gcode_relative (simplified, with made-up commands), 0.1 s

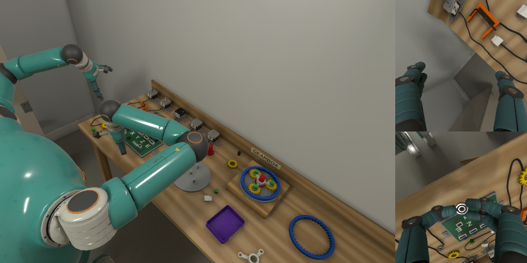R 386 65 48, 17 17 -97, 44 87 23, 14, tips 0 -16 129, 12 15 131, -12 15 131. L 541 359 144, 53 14 -84, -71 -46 -53, 126, tips 0 75 145, 12 -74 147, -12 -74 147. Base. Camera 9 -541 782, 61 40 -68, 61 -79 9

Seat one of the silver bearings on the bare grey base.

T1 G91 G1 X4.3 Y-19.2 Z10.0 A2.5 B-1.6 C-4.4 S0.0
